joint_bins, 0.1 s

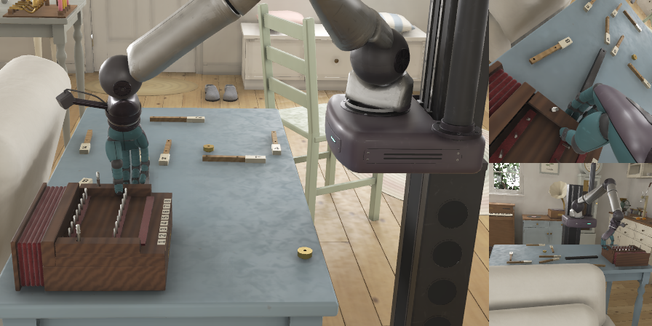R joints -41 54 -36 85 12 52 95, 569 108 869, -3 29 -96, 6 -95 -29, 17, tips 16 31 124, 20 64 124, 5 64 125, -13 61 121, -28 62 109. Torso joints 694. Base. Camera 397 1419 1431, -5 -93 -36, -100 4 2

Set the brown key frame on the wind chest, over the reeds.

128 128 128 128 128 128 128 13 127 119 131 128 133 129 128 132 129 128 130 128 128 129 128 128 128 128 128
